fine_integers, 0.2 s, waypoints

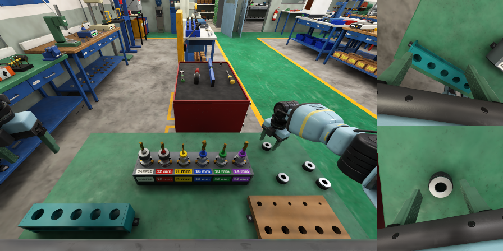R 586 -399 37, 1 0 -100, -90 -43 -1, 65. L 352 439 260, 1 1 -100, 35 -94 0, 90. Base. Head 0 42. Camera 93 0 600, 74 0 -67, 0 -100 0
58550,-39852,3728,-26526,16714,-205,6533,35196,43921,26025,-30870,-5530,-118,9042,0,0,0,4,7345

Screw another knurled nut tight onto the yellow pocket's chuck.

58539,-40063,2273,-26560,16739,-239,6533,35201,43928,26015,-30871,-5530,-114,9042,-27,6,-1,7,7345
